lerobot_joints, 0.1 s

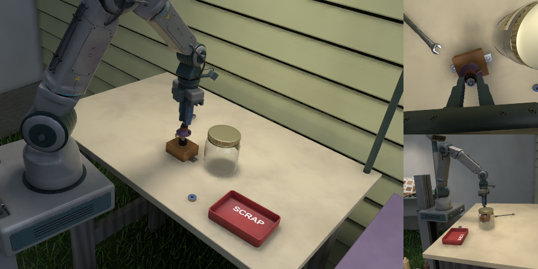R joints 41 21 40 118 -18 47 -163, 478 -51 132, 0 0 -100, -12 -99 0, 21. Torso joints 587. Base. Camera -291 -865 763, 62 59 -52, 73 -67 11
{"j1.pos": 41.1, "j2.pos": 20.7, "j3.pos": 40.2, "j4.pos": 118.1, "j5.pos": -18.0, "j6.pos": 47.1, "j7.pos": -163.5, "grip.pos": 19, "t1.pos": 587.3, "forward.pos": 0.0, "left.pos": 0.0, "turn_left.pos": 0.0}

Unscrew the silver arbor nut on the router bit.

{"j1.pos": 41.0, "j2.pos": 20.7, "j3.pos": 40.1, "j4.pos": 118.1, "j5.pos": -17.9, "j6.pos": 47.0, "j7.pos": -162.9, "grip.pos": 25, "t1.pos": 587.3, "forward.pos": 0.0, "left.pos": 0.0, "turn_left.pos": 0.0}
